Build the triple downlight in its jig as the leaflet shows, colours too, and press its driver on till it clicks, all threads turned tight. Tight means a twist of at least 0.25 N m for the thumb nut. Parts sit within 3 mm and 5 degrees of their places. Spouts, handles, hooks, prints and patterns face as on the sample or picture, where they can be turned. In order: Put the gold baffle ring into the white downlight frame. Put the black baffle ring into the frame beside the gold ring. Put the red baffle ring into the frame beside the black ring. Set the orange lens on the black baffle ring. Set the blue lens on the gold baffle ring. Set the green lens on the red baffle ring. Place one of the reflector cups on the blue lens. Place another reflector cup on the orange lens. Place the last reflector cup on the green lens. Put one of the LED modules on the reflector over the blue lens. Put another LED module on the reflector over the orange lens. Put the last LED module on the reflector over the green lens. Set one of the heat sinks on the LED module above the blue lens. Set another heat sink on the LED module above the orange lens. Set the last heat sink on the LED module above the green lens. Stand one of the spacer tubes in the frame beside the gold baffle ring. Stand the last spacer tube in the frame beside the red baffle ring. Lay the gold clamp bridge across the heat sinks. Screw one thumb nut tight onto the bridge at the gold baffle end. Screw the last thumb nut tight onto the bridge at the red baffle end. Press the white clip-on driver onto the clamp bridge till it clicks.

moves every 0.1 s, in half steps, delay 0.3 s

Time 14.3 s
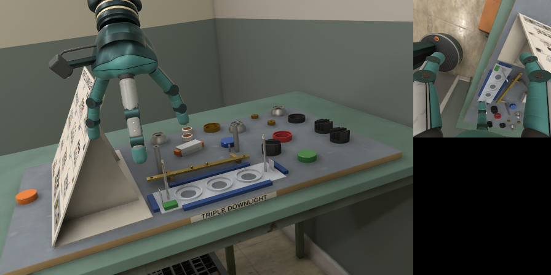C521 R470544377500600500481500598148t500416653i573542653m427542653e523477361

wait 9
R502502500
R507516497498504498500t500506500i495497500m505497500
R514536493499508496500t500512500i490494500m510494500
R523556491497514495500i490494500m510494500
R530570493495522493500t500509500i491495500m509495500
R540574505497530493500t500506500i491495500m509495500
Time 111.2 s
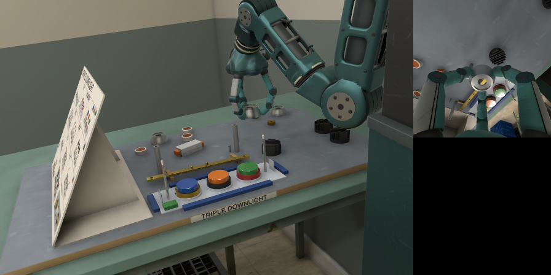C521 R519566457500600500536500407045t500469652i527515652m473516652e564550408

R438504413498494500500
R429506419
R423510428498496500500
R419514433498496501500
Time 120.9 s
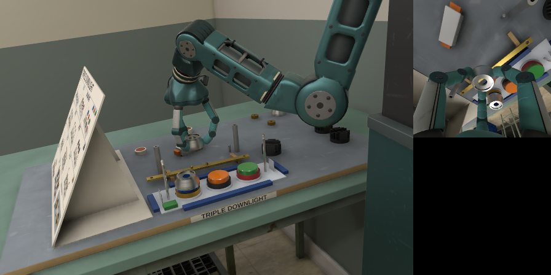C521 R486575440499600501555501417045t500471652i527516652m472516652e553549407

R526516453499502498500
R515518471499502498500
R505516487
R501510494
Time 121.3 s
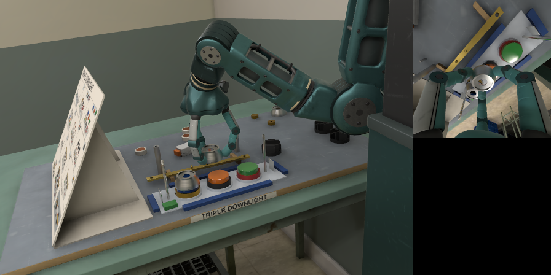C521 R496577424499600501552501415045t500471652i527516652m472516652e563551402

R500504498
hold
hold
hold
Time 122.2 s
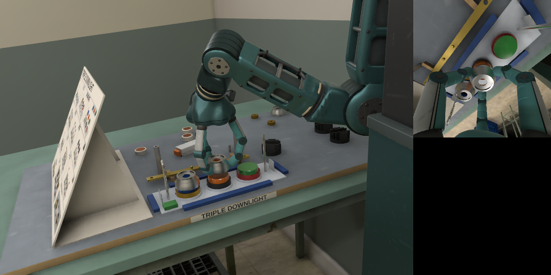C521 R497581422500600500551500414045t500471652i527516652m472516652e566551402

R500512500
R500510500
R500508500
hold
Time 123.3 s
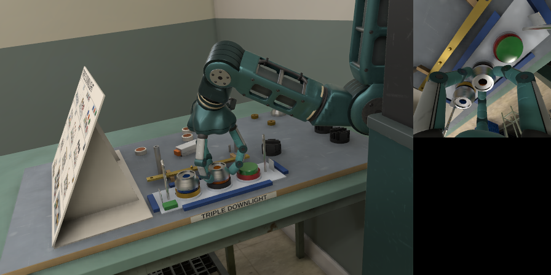C521 R497584422499600500551500414048t500469653i529517652m471517652e567551402

R500498500t500497500i502501500m498501500
R502480500t500491500i507504500m493504500
R503462505500502500500t500486500i511506500m489506500
R511446523500506500500i509505500m491505500
R518440543500512500500
R531444569500514500500
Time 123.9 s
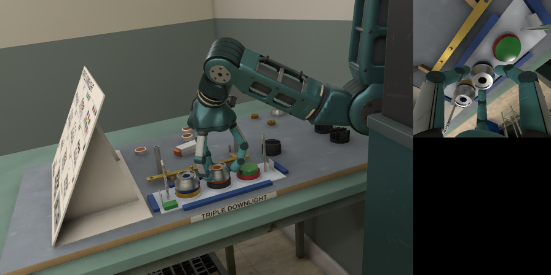C521 R497581422499600500551500414063t500460653i534520653m465520653e566551402

R541456588500514500500
R546470599500514500500
R549482604500516498500
R551490605500516498500
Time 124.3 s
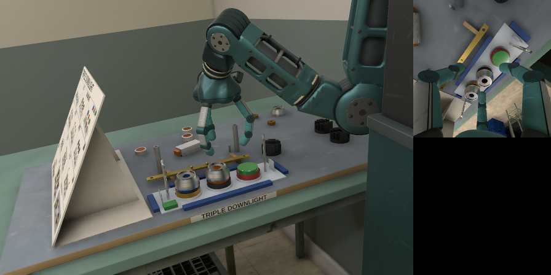C521 R503570435499600499543500410075t500454653i540523653m460523652e562550404

R549496604502514499500
R549498606502514499500
R549500606502516500500
R549500604502516500500
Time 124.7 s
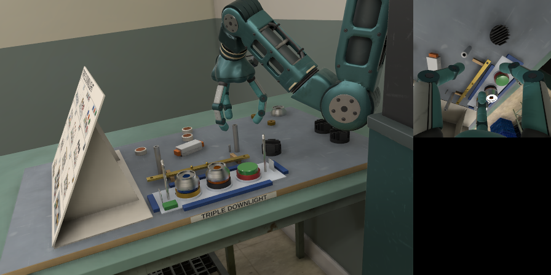C521 R513567457499600499532499405076t500454653i540523652m460523652e561550409

R549500604502516499500
R549500606502514499500
R549500604502514500500
R549500604502516500500
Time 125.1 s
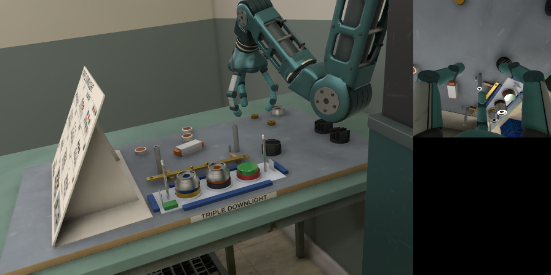C521 R524567479499600500521500402076t500454653i540523652m460523652e559548419

R549500604502516499500
R549504606500516498500
R547508604500518498500
R548516602502518500500
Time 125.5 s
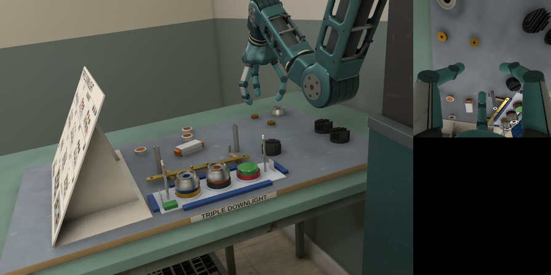C521 R534567501499600500511500401076t500454653i540523652m460523652e558544432

R546524599502518500500
R538532583502514500500
R528538562502510499500
R516538537
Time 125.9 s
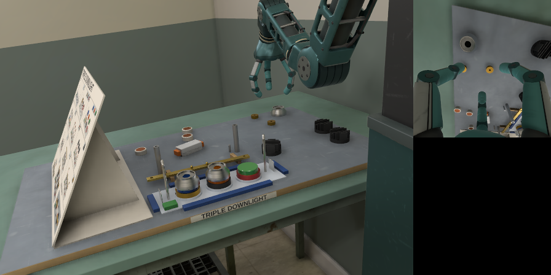C521 R544570523499600499498499400076t500454653i540523652m460523652e559537446

R506534518
R501522506
R500512500502502500500
hold
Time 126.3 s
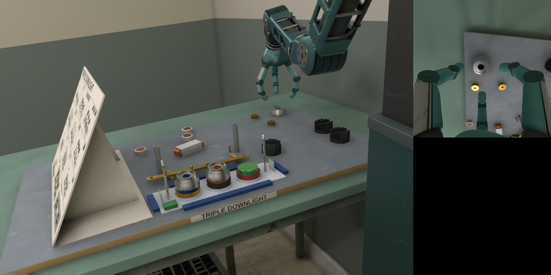C521 R549578532500600499493499400076t500454653i540523652m460523652e560534452

R498502500
hold
hold
R498518500500498500500t500503500i498499500m502499500
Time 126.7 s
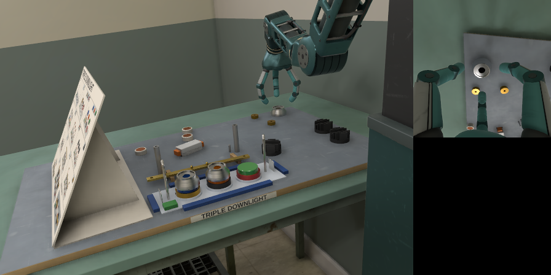C521 R549579532500600500493500400076t500454653i540523652m460523652e561535451

R498538500t500505500i496497500m504497500
R498548500t500505500
R500544502t500505500i496497500m504497500
R500534500t500506500i496497500m504497500
R500520500t500506500i496497500m504497500
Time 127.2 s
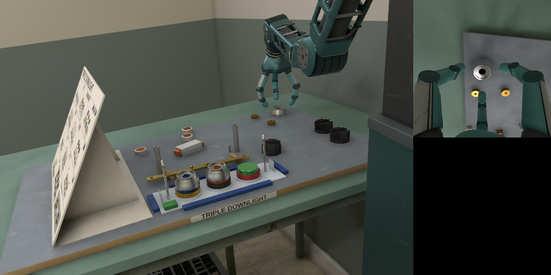C521 R548584532500600500493500400070t500457653i538522653m462522653e561535451

R500508500t500506500i495497500m504497500
R500502500t500506500i495497500m504497500
Rt500506500m505497500
Rt500506500i495497500
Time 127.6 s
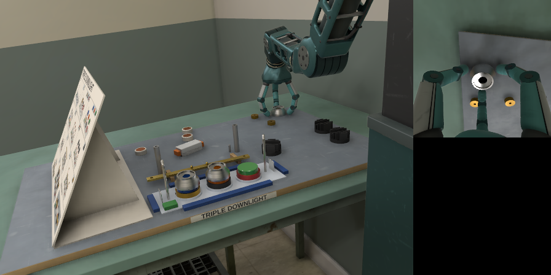C521 R548590532500600500493500400059t500463653i533519653m467519653e561535450

Rt500506500i495497500m504497500
Rt500501500m505497500
R500502500500498500500t500504498i495497498m504497498
Rt500508497i490494496m509495496
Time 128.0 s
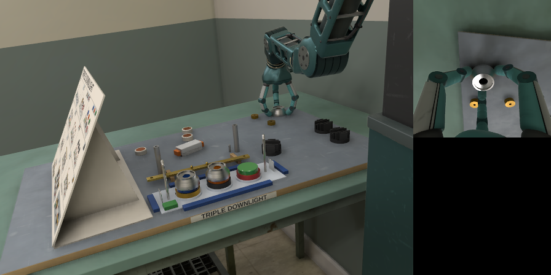C521 R548590532500600500493500400049t500470653i530517653m471517653e561535450

R500502502500500500500t500512495i485491494m514492494
Rt500512496
hold
R500496500
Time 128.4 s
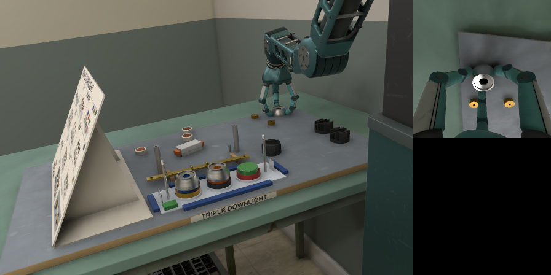C521 R548591532500600500494500400046t500471652i529517652m472516652e561535450

R500482500
R499464498
R488450489502498500500
R473444477504496501500
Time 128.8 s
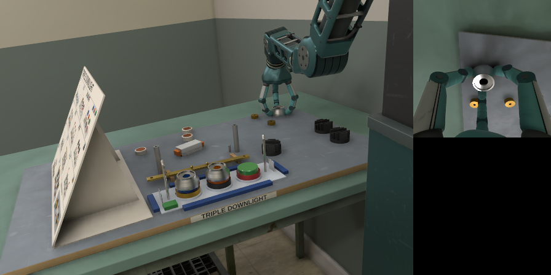C521 R548589533500600500494500400045t500472652i529517652m473516652e561535450

R451450453508494502500
R434458433512492503500
R432468416510490502500
R435472410507490504500
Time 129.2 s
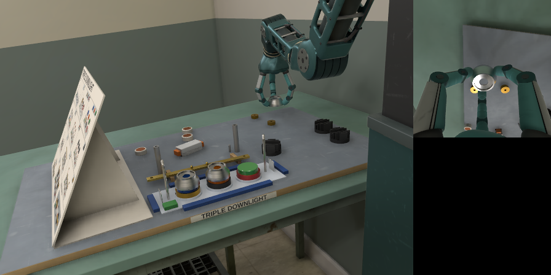C521 R543578528499600504496504400045t500472652i529517652m473516652e559538446

R442474408507490504500
R445476405507488504500
R449474402505488505500
R452474400505486505500
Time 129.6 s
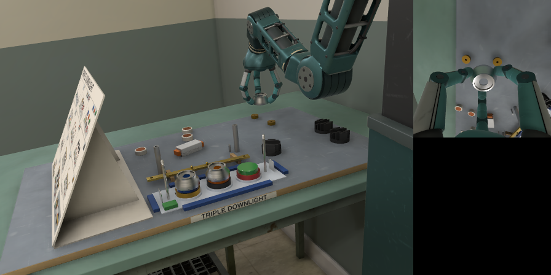C521 R529572510496599511503511401045t500472652i529517652m473516652e557544431

R456472401505486505500
R458474400503486507500
R465476397501486506500
R468480394499484506500
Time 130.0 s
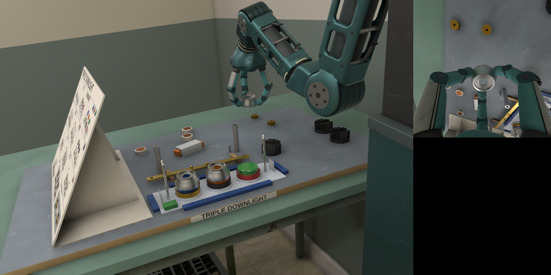C521 R519566489492598516512517402045t500472652i529517652m473516652e559548418

R472486395497482503500
R474494393493482503500
R477498390490482500500
R481498389490482500500
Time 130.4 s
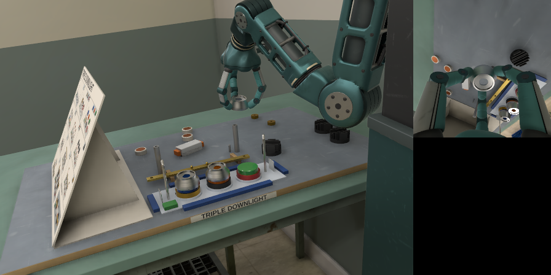C521 R512562467486598515522518404045t500472652i529517652m473516652e563550408

R483500391488480499500
R489508392488480497500
R502530404488484489500
R516552424490488481500
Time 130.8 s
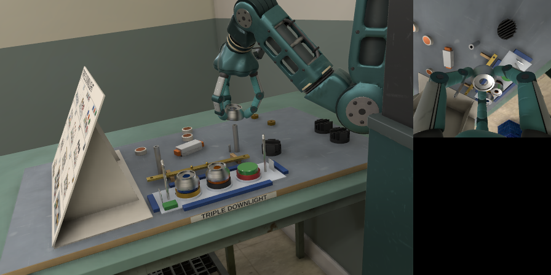C521 R508561444485599507535513407045t500472652i529517652m473516652e568551403

R527566455493494480500
R528564484496498481500
R519552498
R506538501
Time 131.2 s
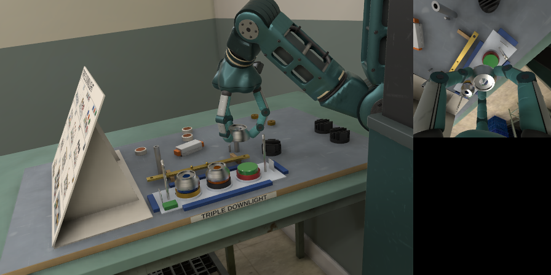C521 R511570428495600501544503410045t500472652i529517652m473516652e575551401

R500524500
R500512500
R500504500
hold
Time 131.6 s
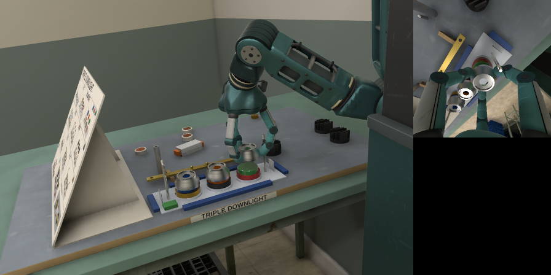C521 R513579428500600500544500410045t500472652i529517652m473516652e579550400

hold
R498506501
R495510503
R497514503500500498500
R500514502
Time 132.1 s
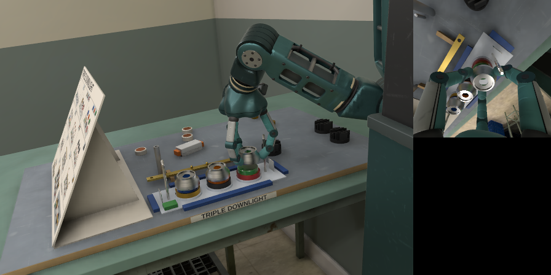C521 R513580428500600500544500410045t500472652i529517652m473516652e580550400

R500512500
R500512500
R500510500
R500508500
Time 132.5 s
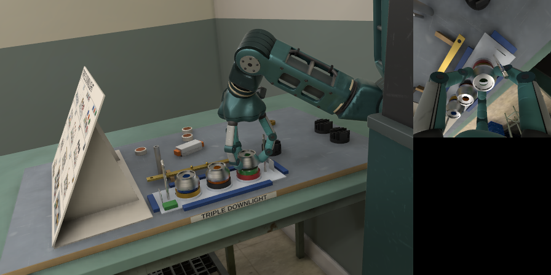C521 R513582428501600500544500410045t500472652i529517652m473516652e580550400

hold
hold
hold
Rt500505498i492496498m507496498
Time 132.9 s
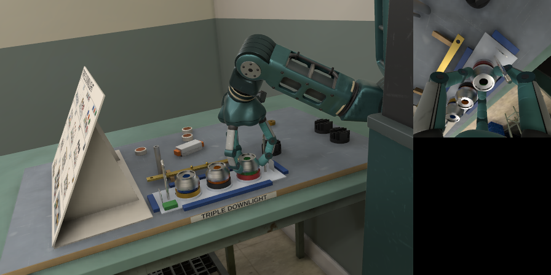C521 R513584428501600500544500410045t500472652i529517652m473516652e581550400

R500502500t500499500i499500500m501500500
Ri501500500m499500500
Rt500499500i501501500m499501500
Rt500498500i502501500m498501500
R500496500t500497500i502501500m498501500
R500482500t500493500i505503500m495503500
R500462500i503502500m497502500
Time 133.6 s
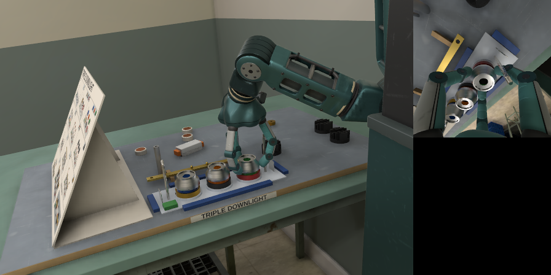C521 R513585428501600500544500410050t500469652i531518653m471517652e581550400

R500438500i501500500
R500422502t500498500
R493414513
R485416527
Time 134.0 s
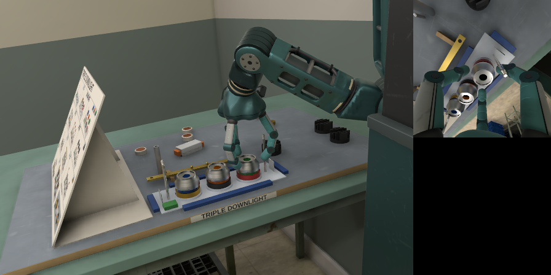C521 R513577428500600500544500410060t500463652i534520653m467519652e577551400

R468442556
R453476583
R445494600500498500500
R445496602
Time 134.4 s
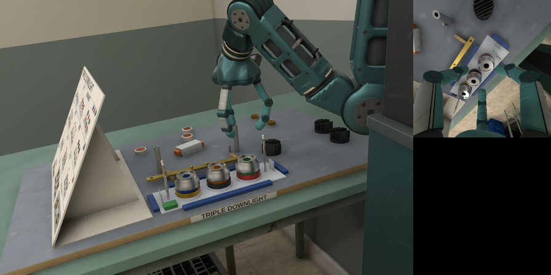C521 R510561434500600500544500410060t500462652i533519653m467519652e562550405

R445498600502498500500
R443500600502498500500
R443504600502496500500
R443506600
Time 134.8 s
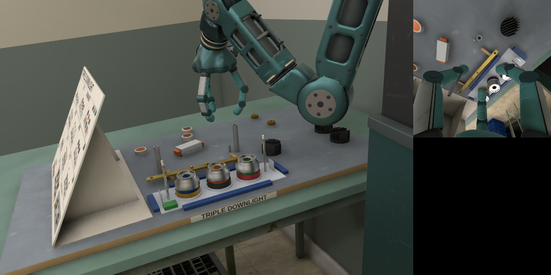C521 R498560455501600500545499411060t500462652i533519653m467519652e548547415

R444512598501496502500
R444520598501496502500
R447534592501494502500
R451546587501494502500
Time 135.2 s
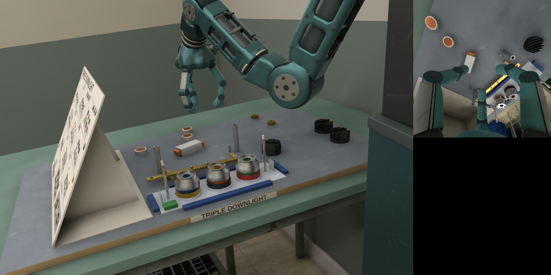C521 R487561476501600500547499412060t500462652i533519653m467519652e538540427

R462558565
R473562543501496502500
R487554521
R494540509
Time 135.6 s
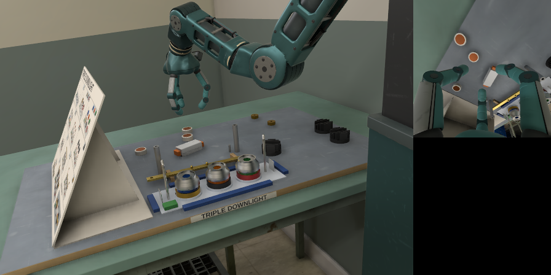C521 R477570493501600499550499414060t500462652i533519653m467519652e532533437

R498526500502498500500
R499514498
R499506498
hold
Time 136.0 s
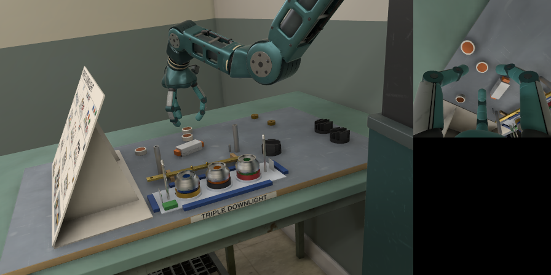C521 R475578496501600500552500414060t500462652i533519653m467519652e532533437

hold
hold
R502520500500500502500t500505500i495497500m504498500
R502538500
R502548499t500505500m504498500
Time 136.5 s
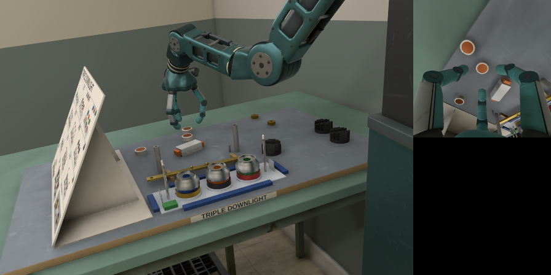C521 R475579496501600500552500415060t500462652i533519653m467519652e532533437

R500544500t500505500i495497500m504498500
R500534500t500505500i495497500m504498500
R500520500t500505500i495497500m504498500
Rt500505500i495497500m504498500
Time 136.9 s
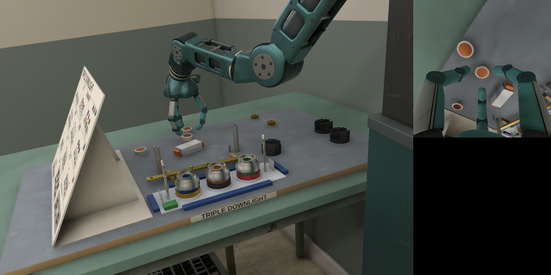C521 R475586496500600500552500415050t500467652i529516653m471517652e533534436

R500502500t500505500i495497500m504498500
R500500500t500505500i495497500m504498500
Rt500505500i495497500m504498500
Rt500505500i495497500m504498500
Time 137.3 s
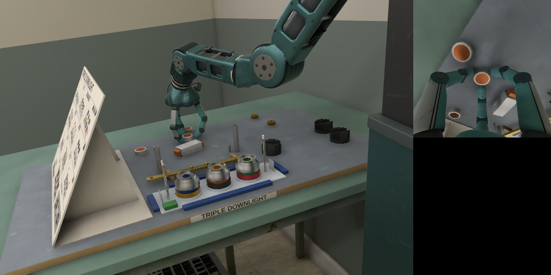C521 R475590496500600500552500415038t500473652i523513653m475514652e533534436

Rt500502500i495497500m504498500
Rt500503499i495497498m504498499
Rt500507497i490494495m509495496
Rt500511495i486492492m514492493
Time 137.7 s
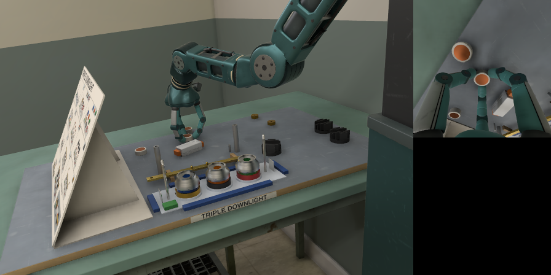C521 R475590496500600500552500415029t500478653i518511654m478512653e533534436

Rt500511495i486492492
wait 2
R500482500
R500464498
R501444488
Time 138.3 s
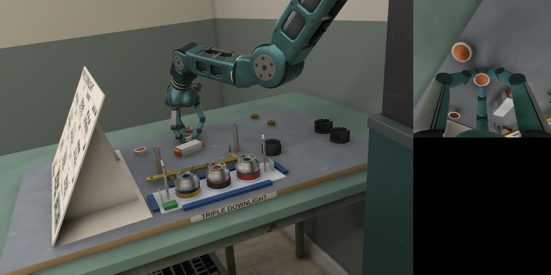C521 R475590496500600500552500415027t500479652i517510652m479512652e533534436

R502436474
R502432449
R505436429
R504448413
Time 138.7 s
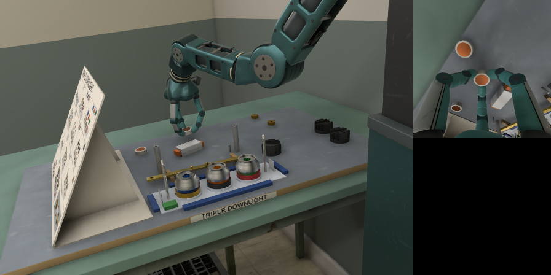C521 R475582494500600500552501415027t500479652i517510652m479512652e533535435

R506460405
R508472399
R506478397
R506484397498502500500
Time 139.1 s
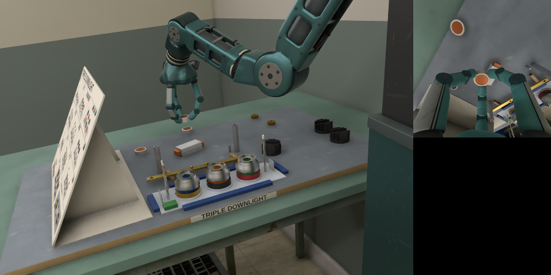C521 R476570479499600501552501415027t500479652i517510652m479512652e535539427

R506488397
R506490397
R506492397
R506496397
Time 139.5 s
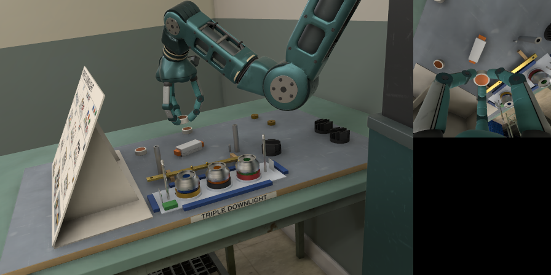C521 R478565458499600501551501414027t500479652i517510652m479512652e538543417

R506500397
R506506397
R507512401
R506528421
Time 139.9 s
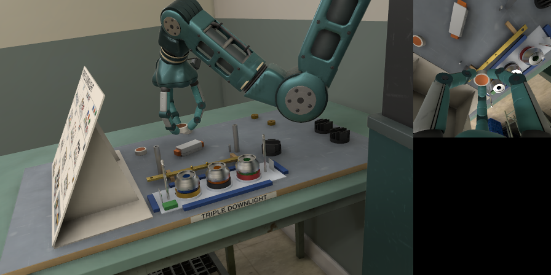C521 R479564436499600501551501414027t500479652i517510652m479512652e541545408

R502540447
R501540471
R501532488
R501522496
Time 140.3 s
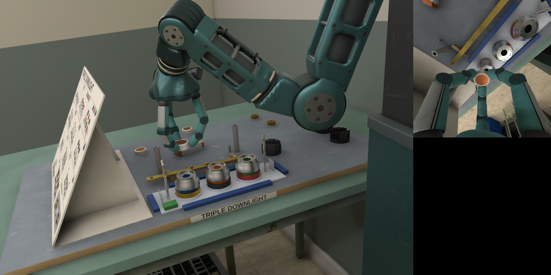C521 R480568418499600501551501414027t500479652i517510652m479512652e545547402

R500512498
Ri487493493m513491493
Rm513491493
Rm513491493
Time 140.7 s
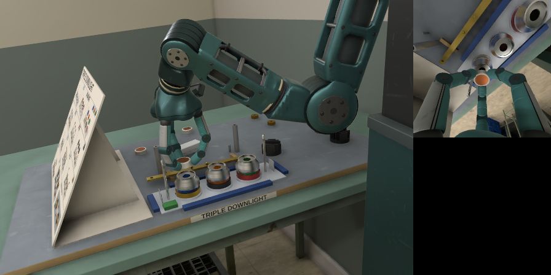C521 R481574415500600500551500414027t500479652i517510652m479512652e548548401

Rm512491493
R500500502t500507497i491495496m508494496
R501504502m508494496
R503510503m508494496
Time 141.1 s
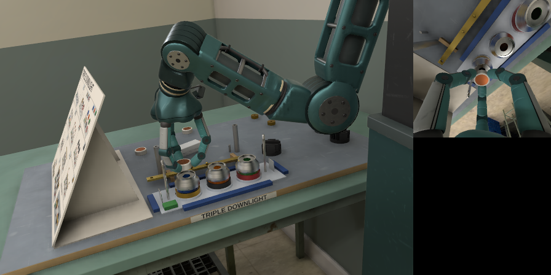C521 R481574415500600500551500414027t500479652i517510652m479512652e548548401

R503514503m508493496
R501514502500500502500m508493496
R500512500m508493496
R500512500m508493496
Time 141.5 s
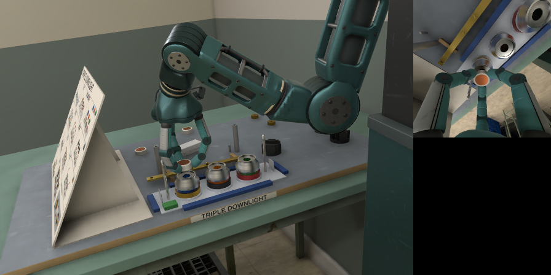C521 R481575415499600500551500414027t500478652i518510652m479512652e549548401

R500510500m508493496
R500508500m508493496
Rm508493496
Rm508493496
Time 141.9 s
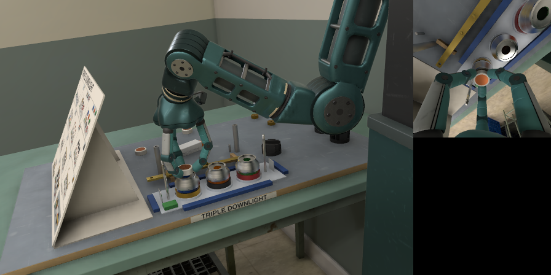C521 R481578415499600500551501414027t500478652i518510652m479512652e551548401

Rm508493496
Rm508493496
Rt500506498i494496497m506495497
Rt500502499i498499499m502498499
R500502500t500499500i501500500m499500500
Rt500499500m499501500
Rt500498500i501501500m498501500
Rt500498500i502501500m498501500
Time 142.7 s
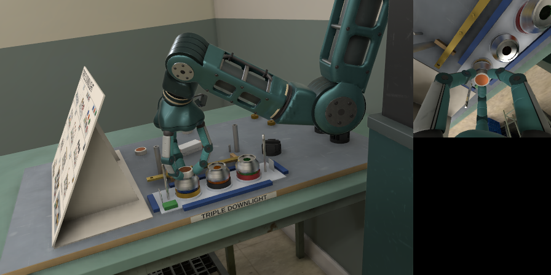C521 R481579415499600500551501414029t500478652i518511653m479512652e551549401

R500498500t500494500i507504500m495503500
R500482500t500489500i513507500m491505500
R500462500t500489500m491505500
R500440500m495503500
